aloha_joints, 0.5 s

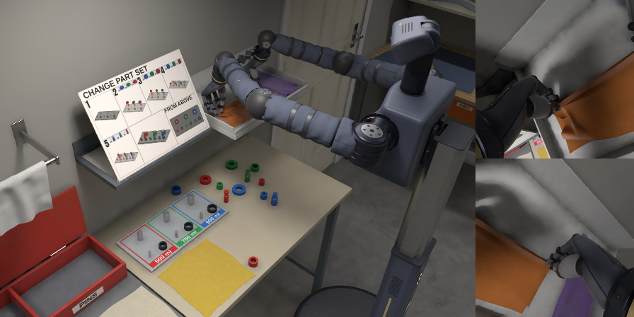R joints 80 11 -61 52 55 -91 35, 684 -97 403, -34 2 -94, 94 -3 -35, 0, tips 16 43 124, 23 51 126, 5 48 126, -13 48 122, -28 50 110. L joints 97 15 -101 51 93 -72 32, 688 113 404, -34 1 -94, -94 8 34, 0, tips 13 -44 125, 23 -53 126, 2 -53 126, -13 -49 122, -28 -50 110. Torso joints 899. Base. Camera -308 1377 1431, 46 -64 -62, -79 -61 4
[1.691, 0.267, -1.762, 0.885, 1.620, -1.262, 0.552, 0.00, 0.013, -0.044, 0.125, 0.023, -0.053, 0.126, 0.002, -0.053, 0.126, -0.013, -0.049, 0.122, -0.028, -0.050, 0.110, 1.397, 0.191, -1.057, 0.901, 0.958, -1.584, 0.617, 0.00, 0.016, 0.043, 0.124, 0.023, 0.051, 0.126, 0.005, 0.048, 0.126, -0.013, 0.048, 0.122, -0.028, 0.050, 0.110, 0.899, 0.000, 0.000, 0.000]

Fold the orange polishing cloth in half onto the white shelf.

[1.691, 0.268, -1.762, 0.885, 1.619, -1.262, 0.550, 0.30, 0.015, -0.025, 0.125, 0.021, -0.068, 0.126, 0.004, -0.069, 0.124, -0.013, -0.069, 0.122, -0.027, -0.070, 0.109, 1.398, 0.191, -1.057, 0.899, 0.957, -1.584, 0.615, 0.30, 0.015, 0.026, 0.125, 0.021, 0.069, 0.126, 0.004, 0.069, 0.125, -0.013, 0.068, 0.121, -0.027, 0.070, 0.109, 0.899, 0.000, 0.000, 0.000]
